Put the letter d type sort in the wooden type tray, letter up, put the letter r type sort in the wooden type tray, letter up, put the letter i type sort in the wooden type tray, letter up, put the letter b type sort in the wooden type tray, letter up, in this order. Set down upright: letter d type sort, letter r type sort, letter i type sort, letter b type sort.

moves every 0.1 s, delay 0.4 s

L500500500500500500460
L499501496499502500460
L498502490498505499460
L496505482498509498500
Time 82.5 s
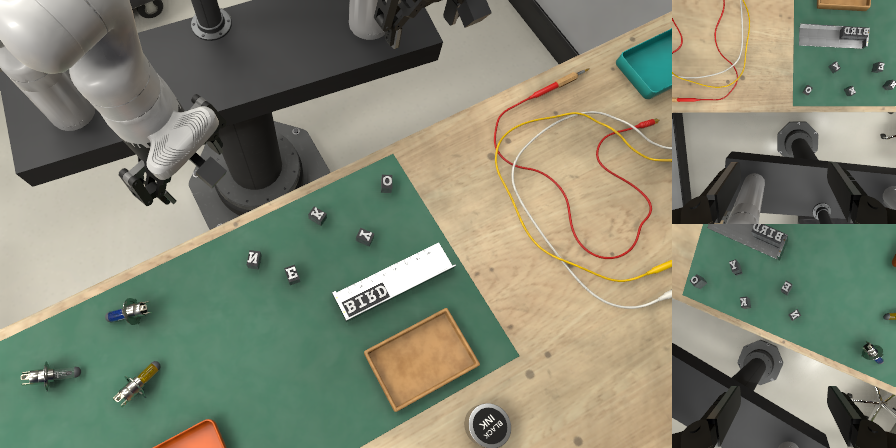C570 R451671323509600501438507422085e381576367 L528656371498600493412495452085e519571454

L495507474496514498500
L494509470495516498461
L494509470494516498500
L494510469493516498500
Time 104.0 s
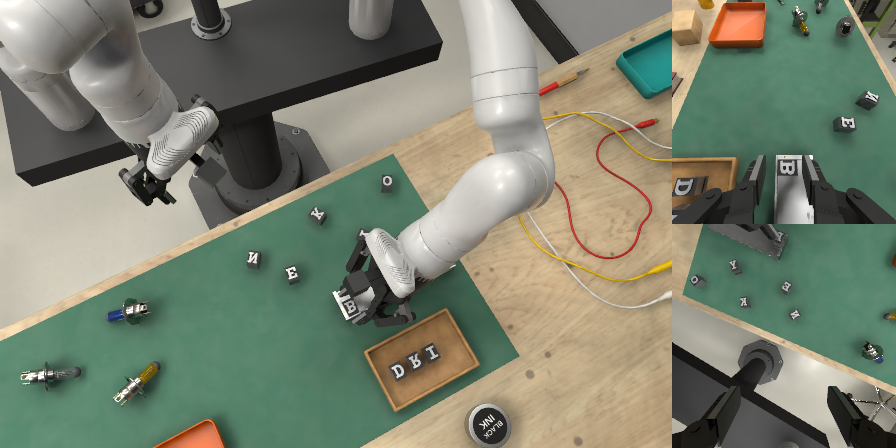C570 R451671322509600501438507422085e381576367 L507705286448581473454500589039e541606377

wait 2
L500505500
L500509500
L500510500500501500500
L500507499500501500476
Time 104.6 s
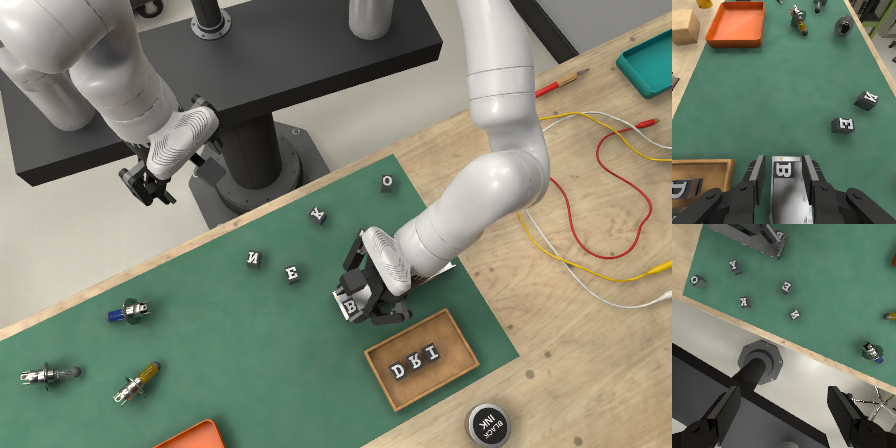C570 R451671323509600501438507422085e381576367 L506706286448581474454500589039e540605377

L500504499
L500503500
hold
hold
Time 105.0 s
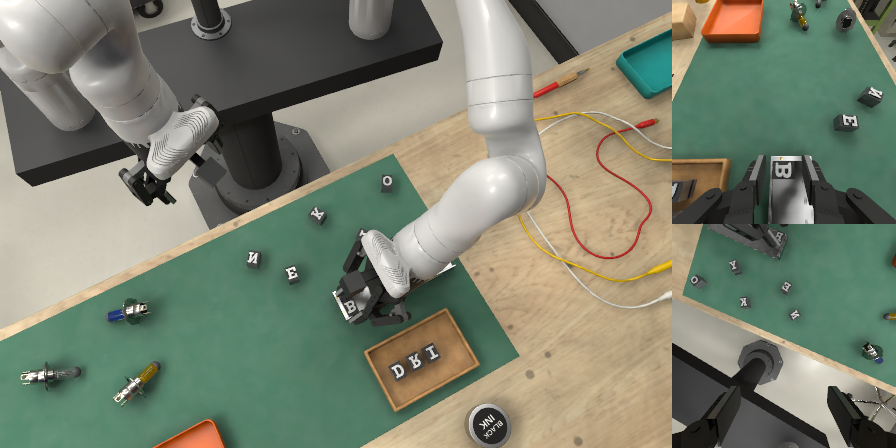C570 R451671323509600501438506422085e381576367 L506709286448581474455500589039e541607376

hold
hold
hold
hold
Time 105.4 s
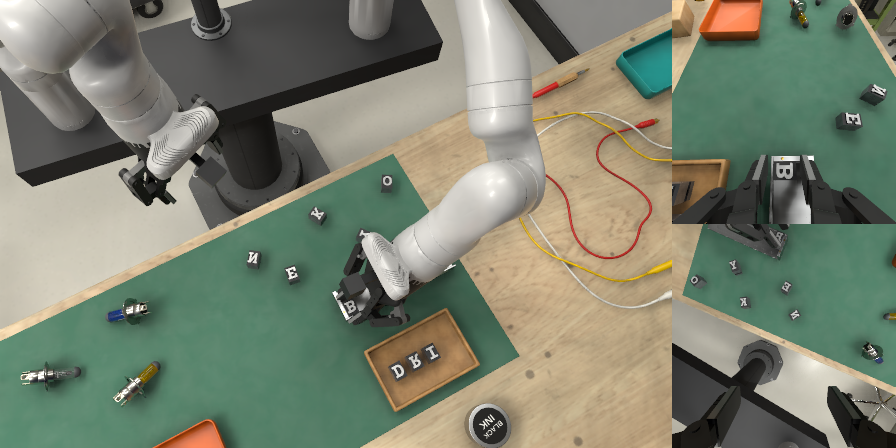C570 R451671323509600501438507422085e381576367 L506710286448582474455500589028e541608375

L500496501
L500491502
L500485501
L502483499
L512484495
L524488491
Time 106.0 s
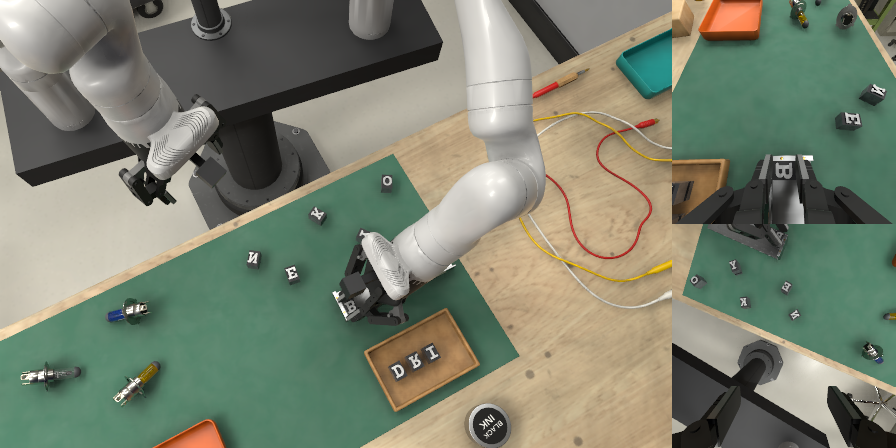C570 R451671322509600501438507422085e381576367 L506710286448582474455499589025e541607376

L537493486500499500500
L543495483
L545496481500499500500
L545498481
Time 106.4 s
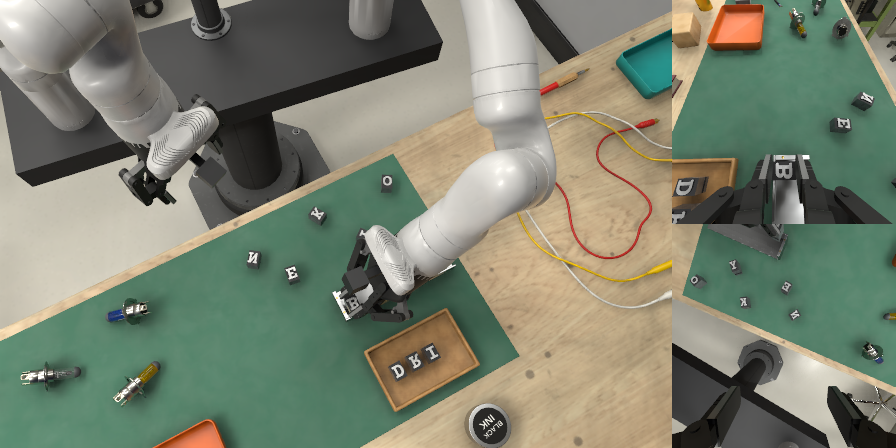C570 R451671323509600501438507422085e381576367 L508703286448582474455500589025e541605377

L540502483
L534504486
L523505490
L514505494499499500500
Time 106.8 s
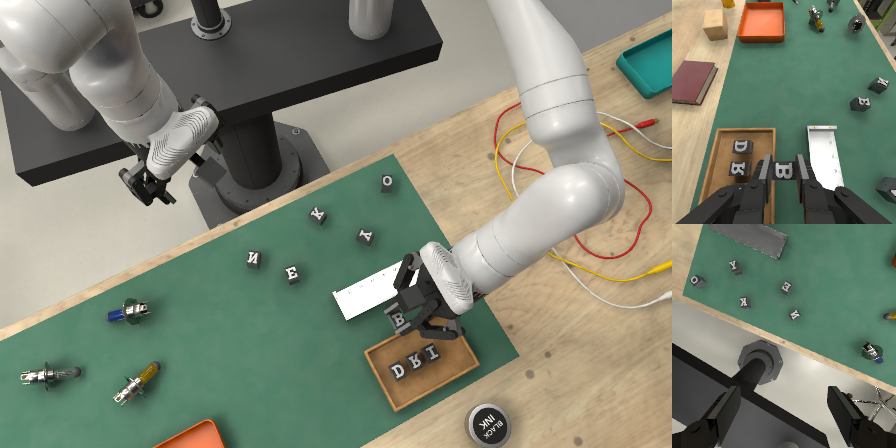C570 R451671323509600501438506422085e381576367 L526700279449582473454500589025e549613373

L506502497
L502500499
hold
hold
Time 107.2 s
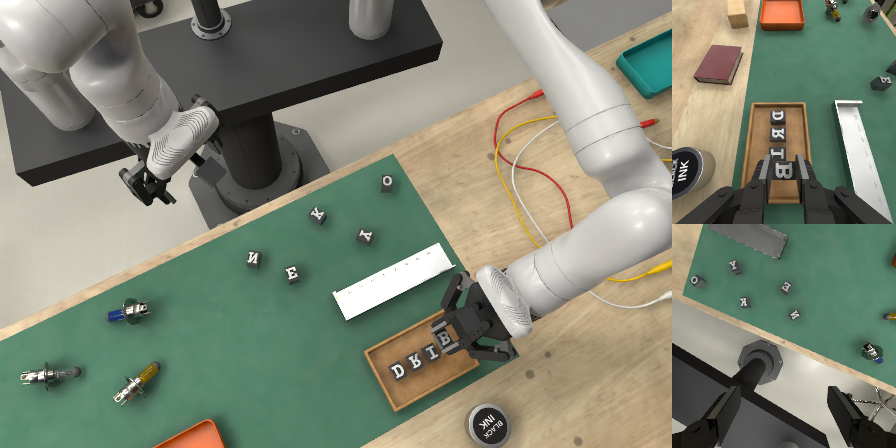C570 R451671323509600501438506422085e381576367 L541702273449582474454500589025e556627367

L500500500
hold
L500504500
L500512500
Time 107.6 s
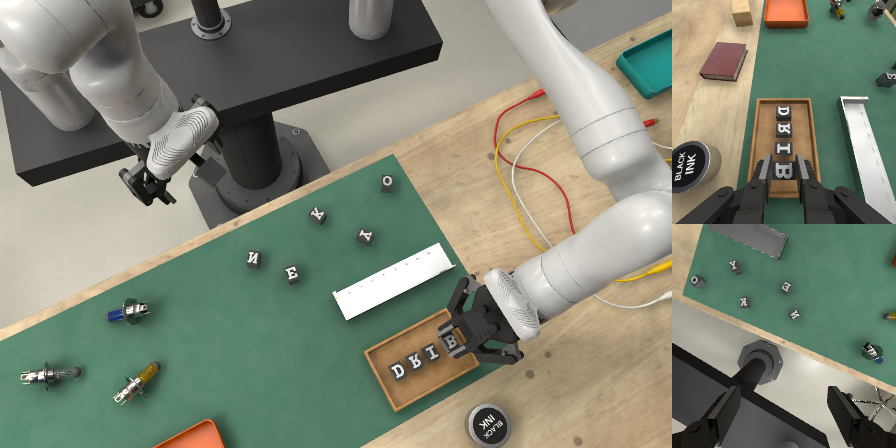C570 R451671323509600501438507422085e381576367 L542702272449582473453500588025e557627367

L500517500
L500515500
L500509500500500500514
L500505500
L500503500
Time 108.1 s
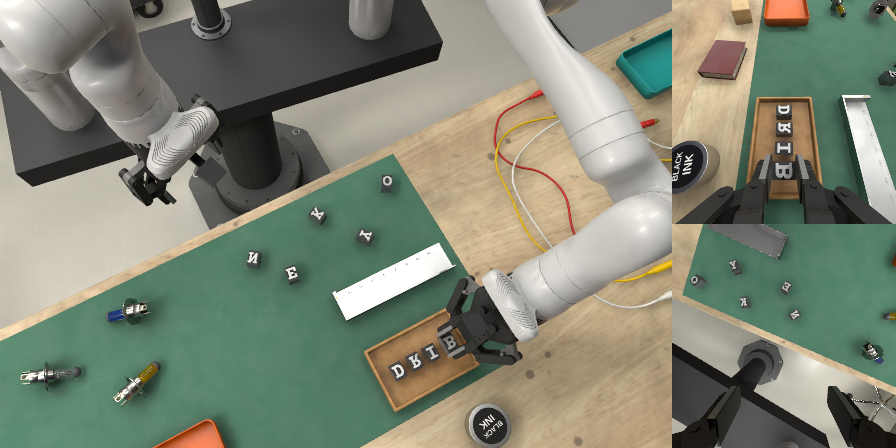C570 R451671323509600501438507422085e381576367 L542705272449582473453501588025e557628367

hold
L500501500
hold
hold
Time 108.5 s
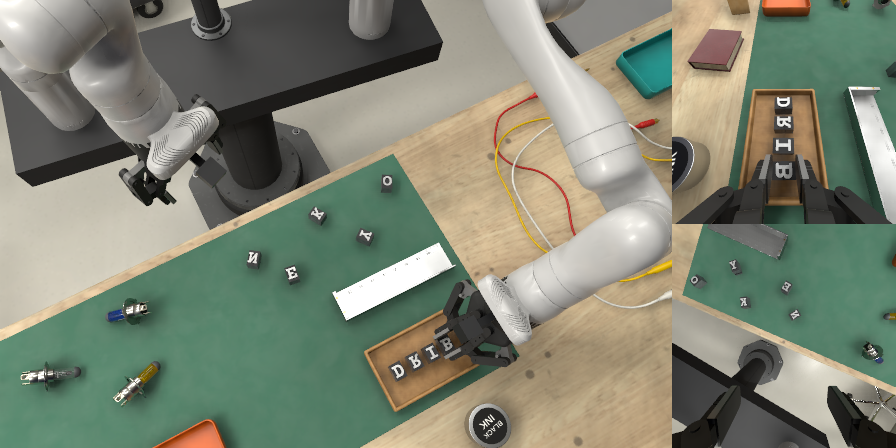C570 R451671323509600501438507422085e381576367 L542710272449582473453500588025e558630366

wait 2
L500492500
L500483501500500500540
L502473506500500500540
L504470512500500500540
